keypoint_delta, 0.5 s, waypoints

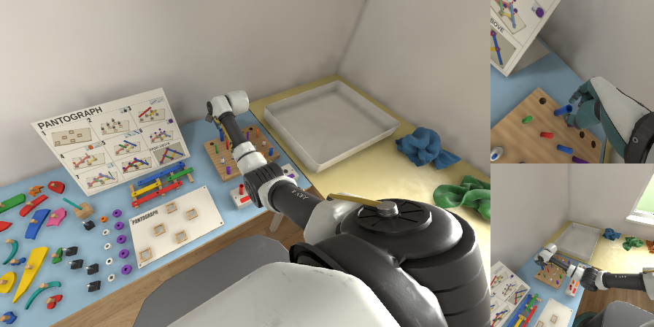R -101 609 611, 0 100 0, -63 0 78, 12, tips 15 28 125, 16 66 126, 7 44 74, -10 40 66, -22 39 60. Base. Head -29 54. Camera 702, 1 82 57, 100 -1 0

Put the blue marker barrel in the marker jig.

R500508499493500510508500491t501511498i501487498m500500498r500500498l500500498 E500500
